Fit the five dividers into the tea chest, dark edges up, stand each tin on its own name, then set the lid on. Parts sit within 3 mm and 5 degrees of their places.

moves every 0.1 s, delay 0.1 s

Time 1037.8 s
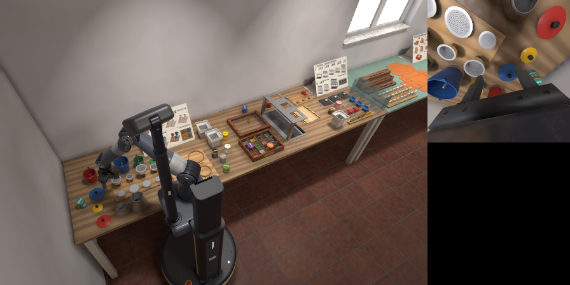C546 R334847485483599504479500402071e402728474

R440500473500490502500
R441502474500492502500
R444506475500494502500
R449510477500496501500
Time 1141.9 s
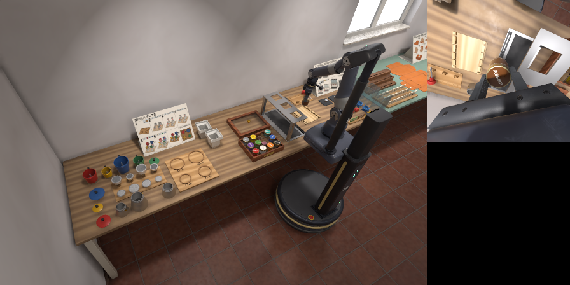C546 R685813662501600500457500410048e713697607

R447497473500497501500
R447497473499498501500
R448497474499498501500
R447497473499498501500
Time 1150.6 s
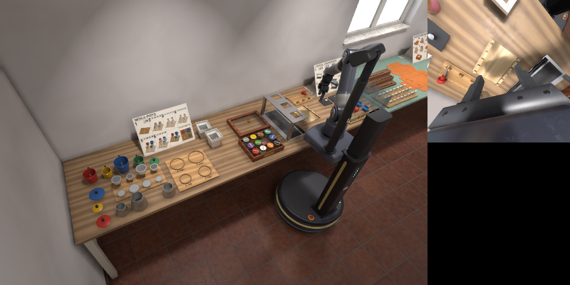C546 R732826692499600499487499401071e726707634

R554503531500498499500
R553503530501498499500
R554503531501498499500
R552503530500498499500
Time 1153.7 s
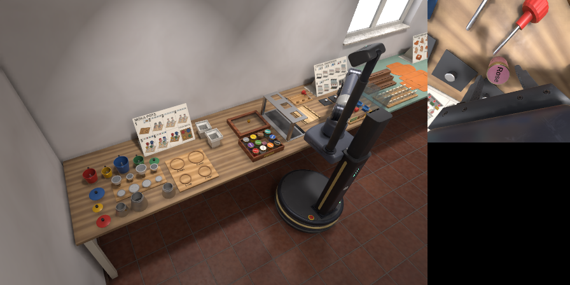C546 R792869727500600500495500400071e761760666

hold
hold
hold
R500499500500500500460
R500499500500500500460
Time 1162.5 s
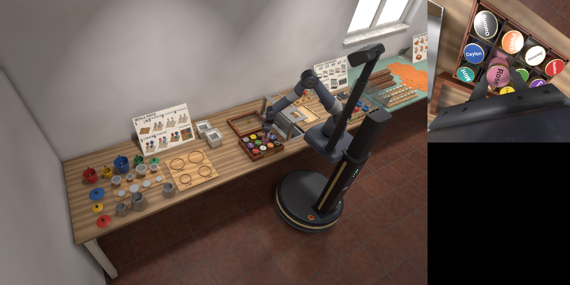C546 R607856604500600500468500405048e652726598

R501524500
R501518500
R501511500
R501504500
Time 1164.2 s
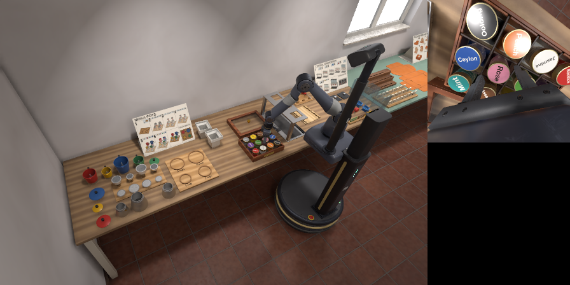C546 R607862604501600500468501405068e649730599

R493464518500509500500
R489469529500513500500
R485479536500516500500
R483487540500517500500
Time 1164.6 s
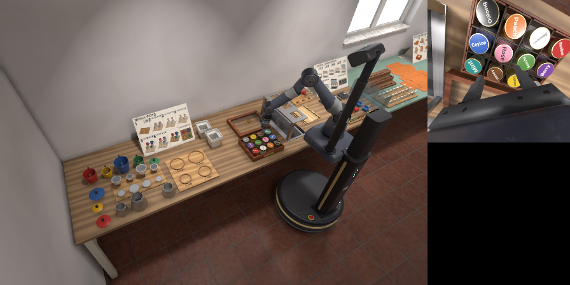C546 R602849615501600500452500413068e654725604

R481493543500517500500
R481497543500517501500
R482499542500517501500
R482499543500518500500
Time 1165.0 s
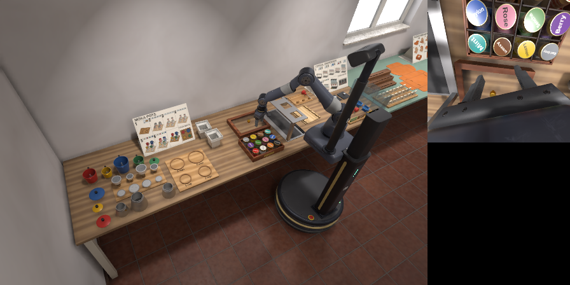C546 R594847632500600499433500426068e653729611

R482500543501518500500
R481503543501517501500
R482505542500516501500
R484510537500514500500
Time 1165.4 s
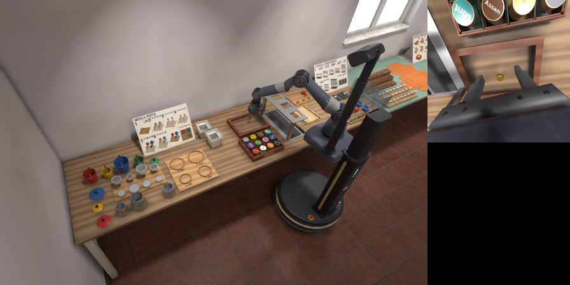C546 R586848651500600499416500446068e649739621

R488515530501509500500
R493517518501504501500
R498514507
R500509501
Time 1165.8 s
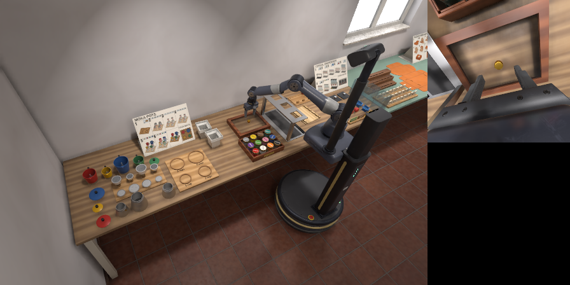C546 R581855663500600500410500457068e646752629

hold
hold
hold
R501504500500500500483
R502514500
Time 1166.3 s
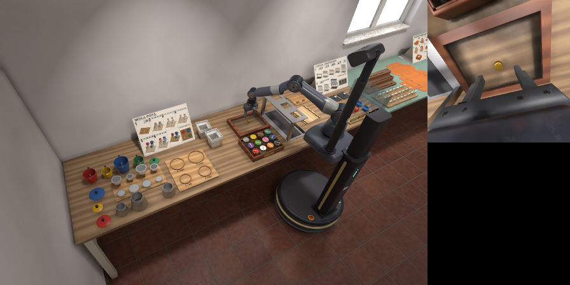C546 R581857663500600500410500457067e645755629

R502523499
R502527499
R501526499
R501519500
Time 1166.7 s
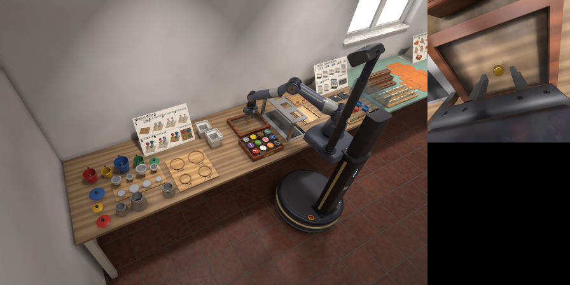C546 R581868662500600500410500457051e643762630

R501510500
R501503500
R501499500
hold
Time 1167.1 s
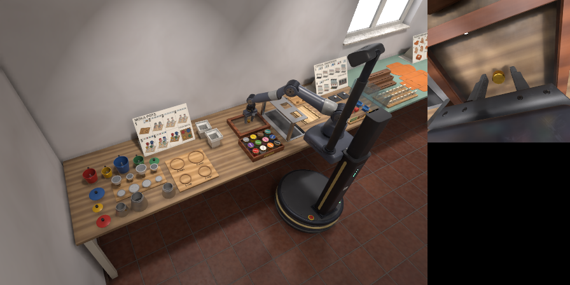C546 R581872663500600500410500457051e643764630

hold
R501499500500500500460
R501499500500500500460
R501499499500500500460
R501499499500500500461
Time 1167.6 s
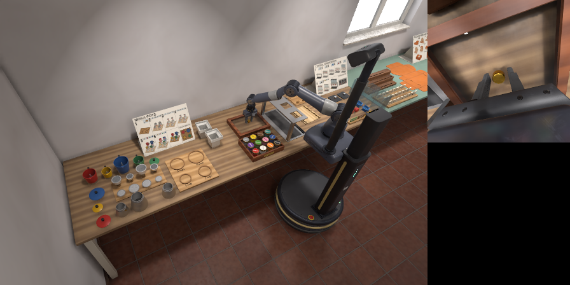C546 R581872663500600500410500457035e643764631

hold
hold
R501494500
R501485500
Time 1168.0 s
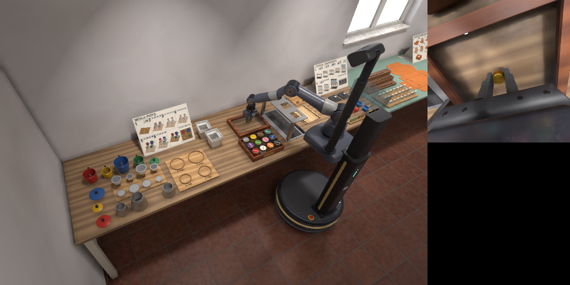C546 R581872662501600500410500457025e643764630

R501470500
R501456499
R501447496
R500445490
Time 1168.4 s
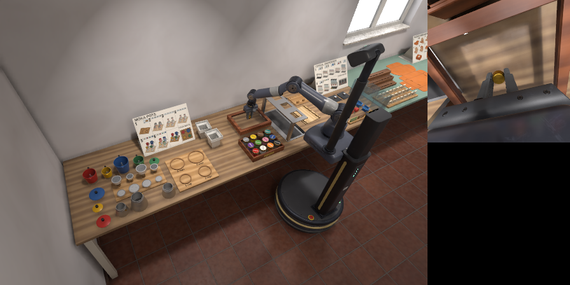C546 R581855662500600500410500457025e646753628

R498449480
R496457467
R496471456500499500500
R496485448
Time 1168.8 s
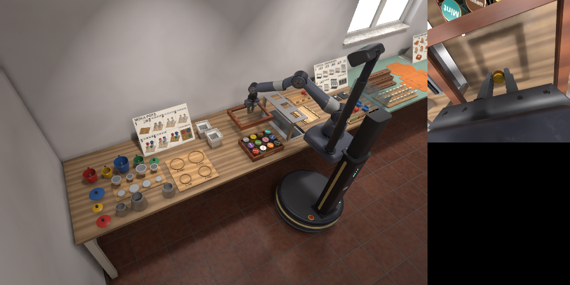C546 R580838651500600500410500457025e648742623

R500494445
R506497445
R515497448
R524497450499499500500
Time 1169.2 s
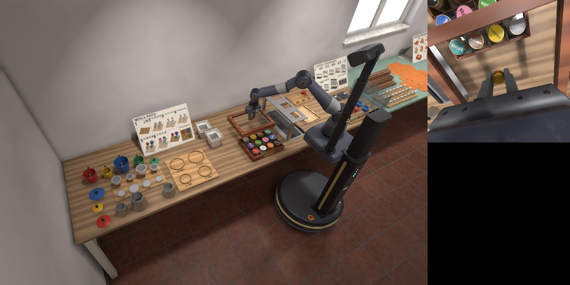C546 R580837628500600500410500457025e649734610

R531499453
R535502457500499500500
R534509462
R528518469
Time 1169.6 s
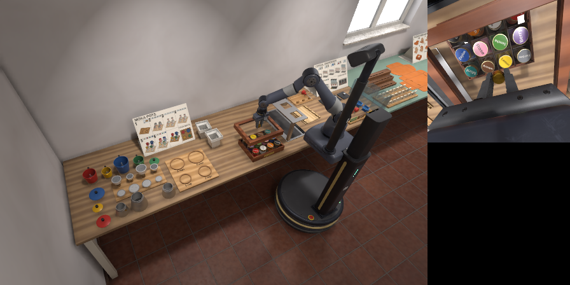C546 R593838608500600500410500455025e655723600

R519523480
R509522491
R503516498
R502509500
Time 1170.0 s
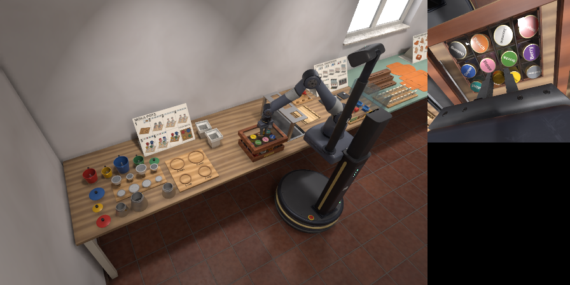C546 R600848600500600500410500455025e654724595

R501504500
R501502501
hold
R501498500
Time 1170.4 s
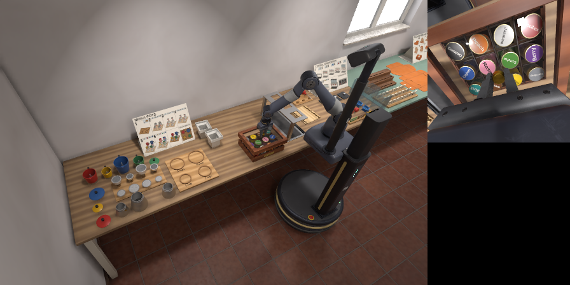C546 R600850600500600500411500455025e653726595

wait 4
R501502500
R502506499
R502510499
R502513499
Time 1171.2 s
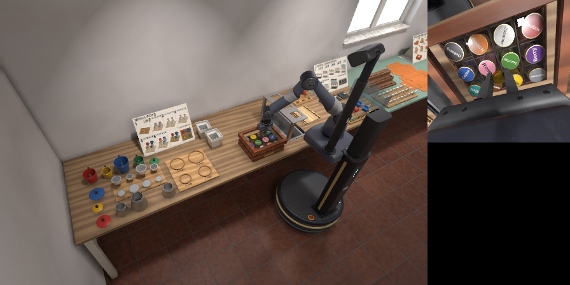C546 R600852600500600500410500455025e652727595

R501512500
R501507500
R501503500
R501502500
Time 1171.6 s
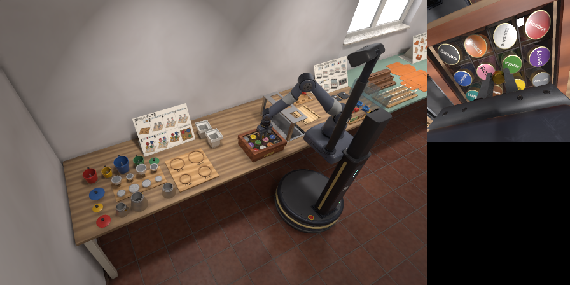C546 R600858600500600500411500455025e649730596

R501502500
R501502500
R501502500
R501502500
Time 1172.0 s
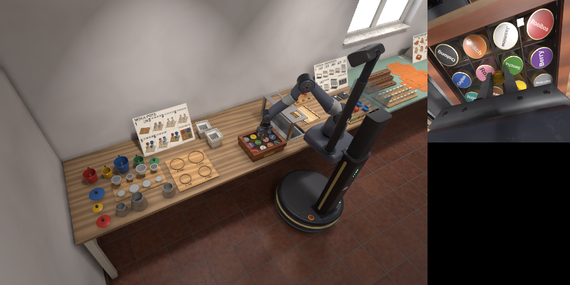C546 R600860600500600500411500455025e648731596

R501501500
R501500500
hold
hold
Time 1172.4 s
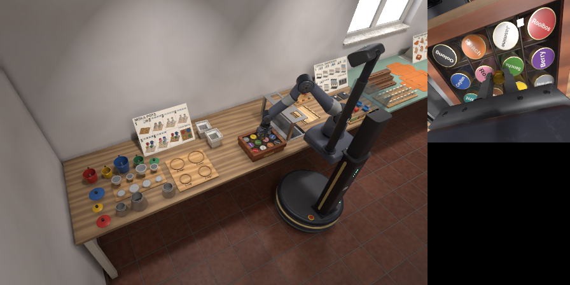C546 R600861600500600500411500455025e647732596

hold
R501499500500500500540
R501499500500500500540
R501499500500500500540
R501499500500500500533
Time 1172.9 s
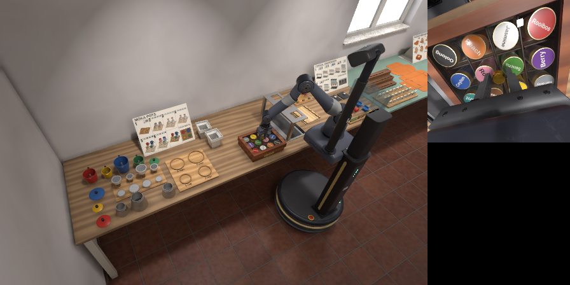C546 R600861600501600500411501455043e647732596

hold
hold
hold
hold
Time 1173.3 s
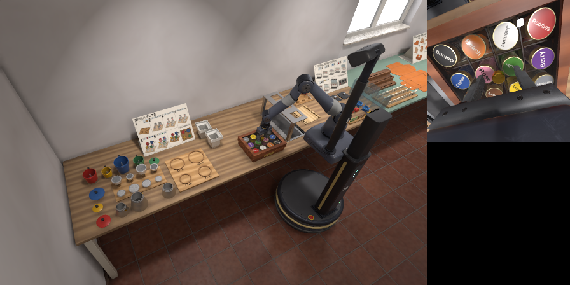C546 R600861600501600500411501455067e647732596

R501498500
R501494500
R501487500
R502479500
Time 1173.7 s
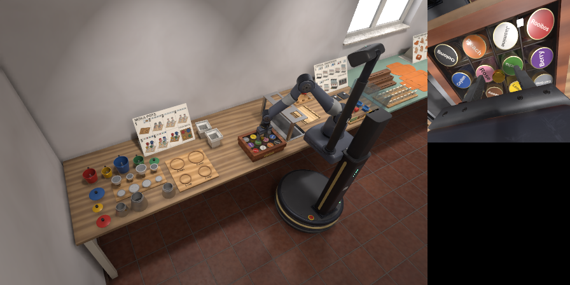C546 R600859600501600500411501455067e648731596

R507472499
R517470497
R526467495
R532465494
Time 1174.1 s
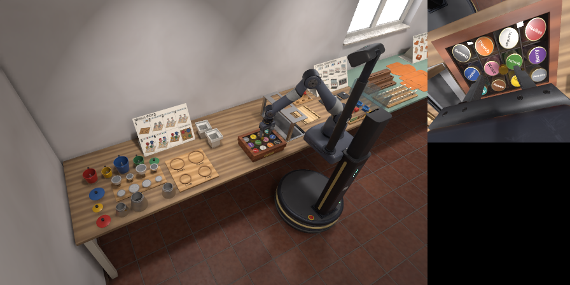C546 R606845599500600500411500455067e658719594

R534464494
R535464494
R532467495
R527473496
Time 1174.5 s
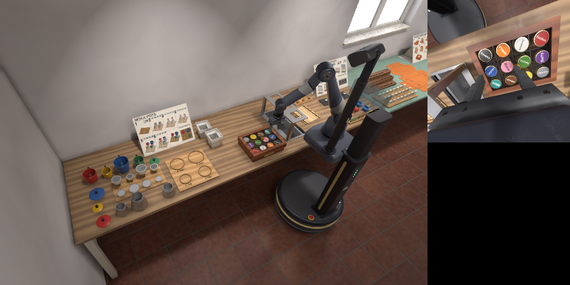C546 R619832596500600500411500455067e671709593

R520480497
R514486498
R508492499
hold
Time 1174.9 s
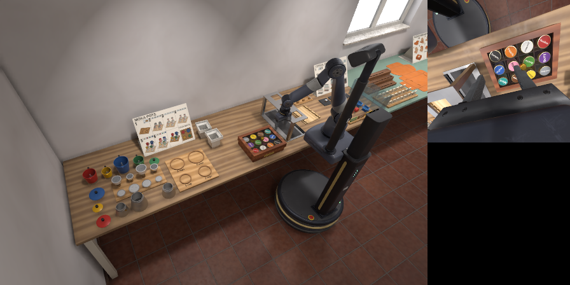C546 R627824595500600500411500455067e683703591

R501499500
R501499500
hold
hold
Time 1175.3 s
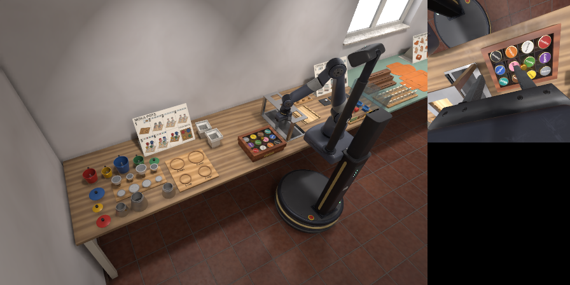C546 R627823594501600500411501455067e684702591

hold
hold
hold
hold
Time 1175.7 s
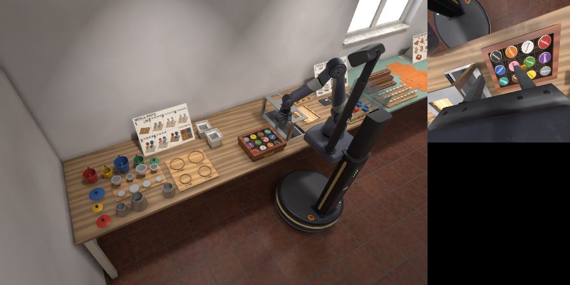C546 R627823595501600500411501455067e684702591

done
